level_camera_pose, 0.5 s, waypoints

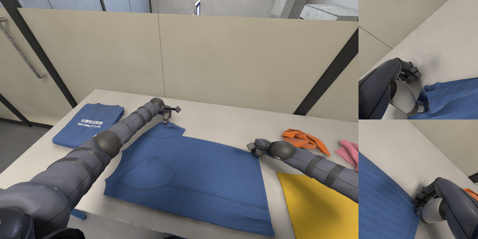R 381 642 394, 0 100 0, 20 0 98, 0, tips 15 45 121, 21 58 126, 4 56 125, -12 51 122, -28 53 109. L -74 640 638, -1 100 -2, -20 -3 -98, 56, tips 15 -9 124, 21 -82 125, 4 -79 125, -13 -79 122, -28 -81 110. Base. Head 12 45. Camera 1458, 0 71 71, 100 0 0
R595660349500600500520500598000t500500500i500500500m500500500r500500500l500500500 L482660410499600498480497402056t500500500i500500500m500500500r500500500l500500500 B500500500 E500500

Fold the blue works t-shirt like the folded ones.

R595661349500600500520500598000t504523488i499481492m500493497r500501500 L481658409500600500480500402048t500494500i500504500
